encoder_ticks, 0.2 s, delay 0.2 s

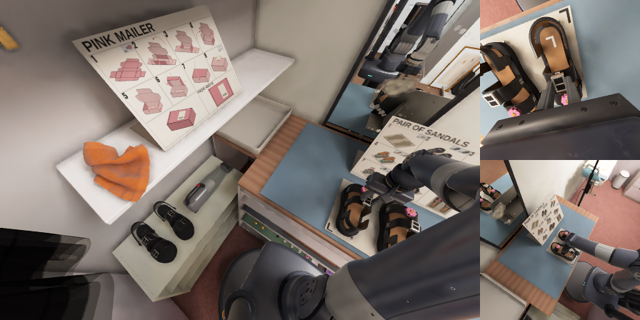R joints 9 29 95 0 56 -9, 468 -61 141, 0 0 -100, 0 100 0, 23. Torso joints 511. Base. Camera 1 196 707, 48 34 -81, 58 -82 0
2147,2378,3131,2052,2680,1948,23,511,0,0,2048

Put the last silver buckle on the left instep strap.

2146,2382,3139,2047,2665,1952,0,511,0,0,2048
